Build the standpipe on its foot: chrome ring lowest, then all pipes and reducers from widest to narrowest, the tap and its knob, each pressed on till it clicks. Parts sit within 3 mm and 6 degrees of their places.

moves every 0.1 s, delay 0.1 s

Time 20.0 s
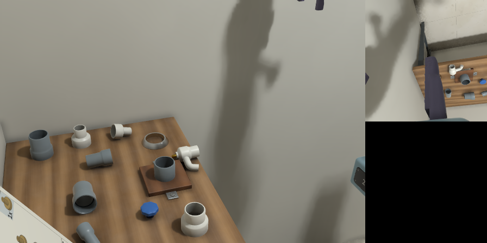C531 R577571505500600500530500405072e635502450

hold
R500500499 B500499500
R501500496 B500497500
R502500494 B500494500
R503500492 B500491500
R503500489 B500488500
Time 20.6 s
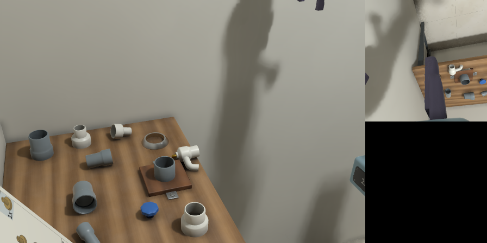C531 R577571504500600500530500405072e636502451

R504500487 B500487500
R504500487 B500486499
R504500487 B500486499
R504500487 B500486500
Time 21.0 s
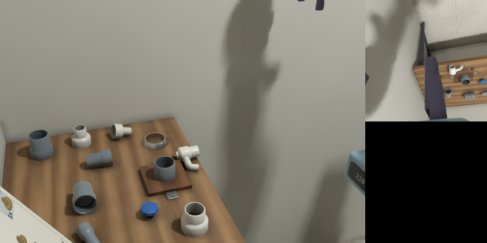C531 R577571505500600500530500405072e640502456

R504500488 B500488500
R503500490 B500490500
R502500494 B500492500
hold
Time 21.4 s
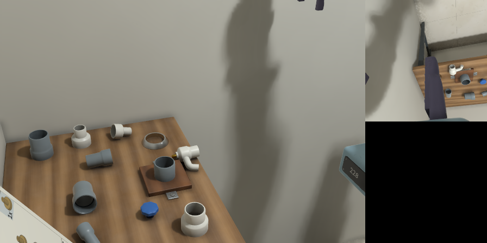C531 R577571505500600500530500404072e644503461

R500500499
hold
hold
hold
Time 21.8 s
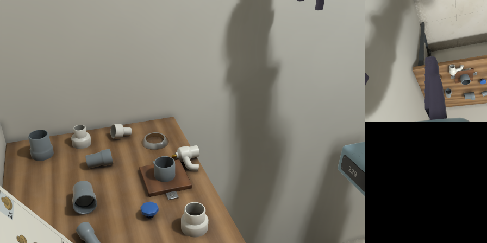C531 R577571505500600500530500405072e644503462

R490508498500496500500
R479517495500491500500
R468526493500487500500
R463531491500484500500
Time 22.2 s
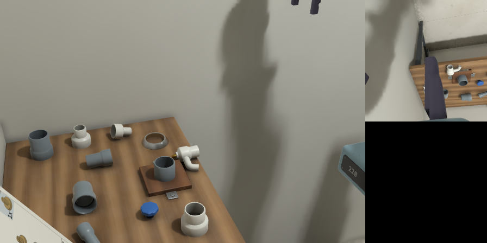C531 R573574504500600499536499407072e639502462

R459534491500483500500
R458534490500483500500
R458534490501483501500
R458534490501482501500
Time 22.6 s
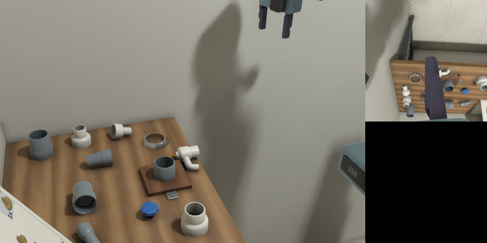C531 R556589500501600499558499418072e618503460

R459534491500482501500
R458534491500483501500
R458534491500483501500
R458534490500482500500
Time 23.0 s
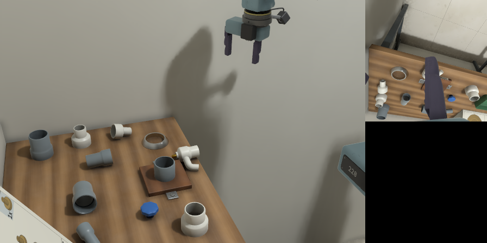C531 R538604496500600500577500436072e597509459

R458534491500482500500
R458534491500483501500
R458534491500483501500
R457534490500482501500
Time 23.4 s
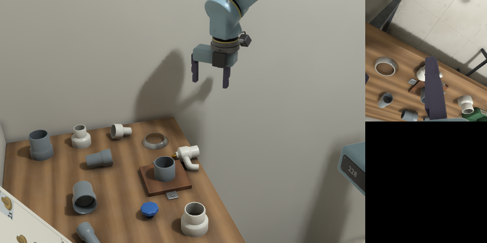C531 R520619491501600500591499459072e578519460

R457535490500482501500
R458534491500483501500
R458534491500483501500
R459533491500483501500e468537501
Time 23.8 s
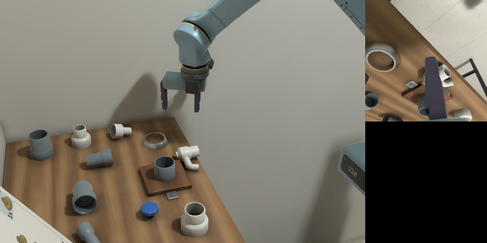C531 R502634487501600500599499484072e561533463

R468525493500487500500
R479516495500491500500
R490508498
hold
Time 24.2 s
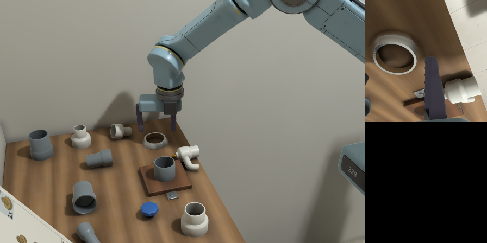C531 R488645484501600500600499504072e551546463

R499499500
hold
R500502500
R500510498
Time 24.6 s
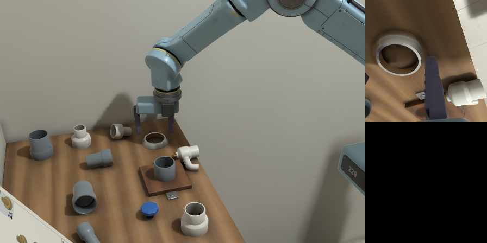C531 R487646484500600500600500504072e550547463

R500519497
R500518498
R500511500501500501500
R500504500
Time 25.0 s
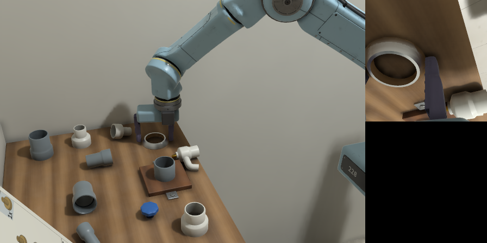C531 R487652483501600500600499504072e548550464

hold
hold
R500501500500500500489
hold
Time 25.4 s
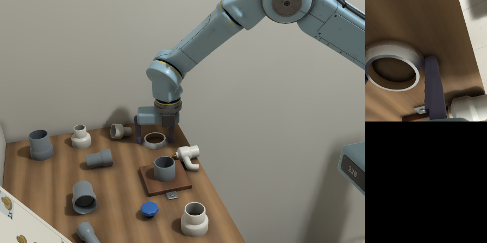C531 R487653483500600501600500504072e548550463

hold
hold
hold
hold
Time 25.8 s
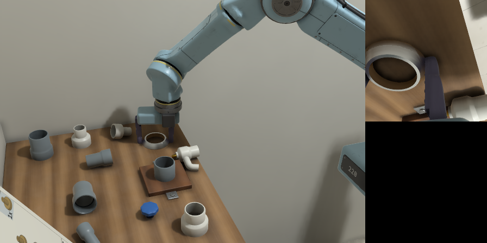C531 R487653483500600501600500504070e548550463

R501489497500497500500
R501477492500493500500
R504469479500488500500
R506471466500484499500
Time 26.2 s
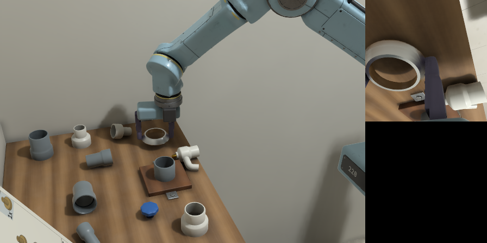C531 R488646480499600501599501512070e550547463

R507474456500482499500
R508480455500482500500
R509487454499482500500
R508492456500482500500e509491480
